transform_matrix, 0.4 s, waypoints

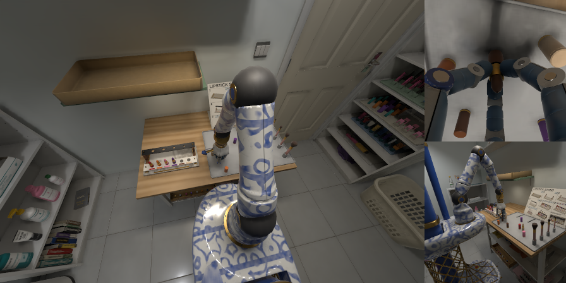R 405 13 53, 1 0 -100, 94 -34 1, 10, tips 0 -12 146, 12 7 146, -11 6 146. Base. Head -11 54. Camera 12 137 771, 58 -12 -80, -20 -98 0
matrix: 0.344 0.939 0.006 0.405 0.939 -0.344 0.000 0.013 0.002 0.006 -1.000 0.053; gripper: 0.010; thumb: 0.000 -0.012 0.146; index: 0.012 0.007 0.146; middle: -0.011 0.006 0.146
base: 0.000 0.000 0.000
head: -0.199 0.934

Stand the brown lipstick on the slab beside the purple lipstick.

matrix: 0.344 0.939 0.006 0.407 0.939 -0.344 0.000 0.030 0.002 0.006 -1.000 0.087; gripper: 0.000; thumb: 0.000 -0.003 0.142; index: 0.000 0.001 0.139; middle: 0.000 -0.001 0.140
head: -0.197 0.934
